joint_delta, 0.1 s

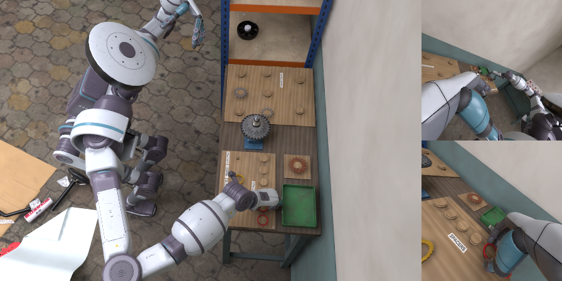R joints 131 71 -99 121 66 -55 40, 702 -281 833, 0 1 -100, 95 31 0, 36, tips 21 28 153, 33 85 154, 9 85 154. L joints 35 55 59 141 141 -87 73, 296 269 1151, -40 -86 -32, -92 35 20, 119, tips 21 14 152, 30 -130 154, 6 -130 154. Torso joints 274. Base. Camera 604 -827 2341, -9 47 -88, 99 14 -2

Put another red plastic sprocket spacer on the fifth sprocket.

R508501509501515488493485t500504499i500498500m500499499 Lt500500500i500500500m500500500 B500500500
